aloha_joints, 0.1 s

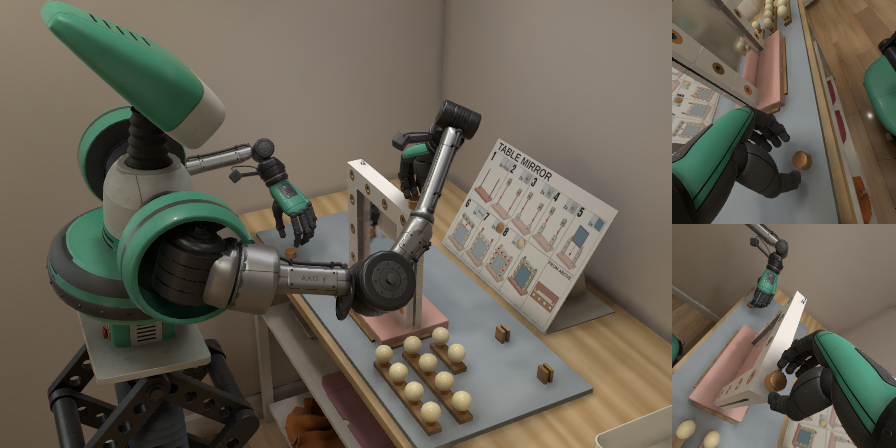R joints 75 15 -37 76 81 -99 -40, 531 -20 328, 0 0 -100, 0 100 0, 34, tips 15 22 124, 21 71 125, 4 71 125, -12 72 122, -28 74 110. L joints 1 55 6 98 89 -80 -69, 406 367 67, 0 1 -100, -34 94 1, 42, tips 15 -18 125, 21 -75 125, 4 -76 125, -13 -76 122, -27 -78 109. Torso joints 265. Base. Camera -148 -1183 1026, 35 80 -49, 91 -41 -2
[0.015, 0.960, 0.097, 1.703, 1.558, -1.389, -1.209, 0.44, 0.015, -0.018, 0.125, 0.021, -0.075, 0.125, 0.004, -0.076, 0.125, -0.013, -0.076, 0.122, -0.027, -0.078, 0.109, 1.312, 0.266, -0.652, 1.332, 1.415, -1.734, -0.697, 0.35, 0.015, 0.022, 0.124, 0.021, 0.071, 0.125, 0.004, 0.071, 0.125, -0.012, 0.072, 0.122, -0.028, 0.074, 0.110, 0.265, 0.000, 0.000, 0.000]

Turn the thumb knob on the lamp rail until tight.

[0.017, 0.960, 0.095, 1.702, 1.558, -1.389, -1.209, 0.44, 0.015, -0.018, 0.125, 0.021, -0.076, 0.125, 0.004, -0.075, 0.125, -0.013, -0.076, 0.122, -0.028, -0.078, 0.109, 1.226, 0.333, -0.624, 1.549, 1.439, -1.752, -0.585, 0.35, 0.015, 0.022, 0.124, 0.021, 0.071, 0.125, 0.004, 0.071, 0.125, -0.012, 0.072, 0.122, -0.028, 0.073, 0.110, 0.265, 0.000, 0.000, 0.000]
